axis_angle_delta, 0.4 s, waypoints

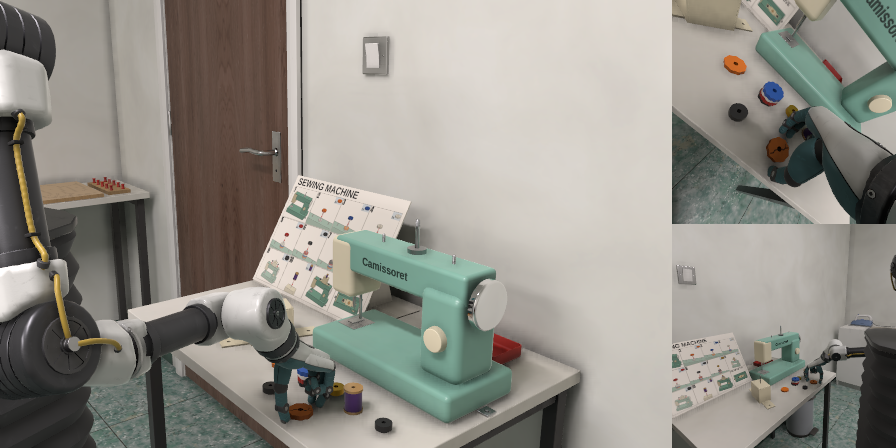R 358 -352 15, 0 0 -100, 98 -19 0, 55, tips 15 12 125, 24 82 125, 7 82 126, -10 39 65, -21 39 58. Base. Camera -429 -879 559, 84 49 -24, 51 -86 1

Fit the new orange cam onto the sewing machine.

position: 0.0 0.0 1.3; gripper: 5.5; thumb: 0.0 0.0 0.0; index: 0.0 0.1 0.0; middle: 0.0 0.0 0.0; ring: 0.0 0.1 0.1; little: 0.0 0.0 0.1
base: 0.0 0.0 0.0
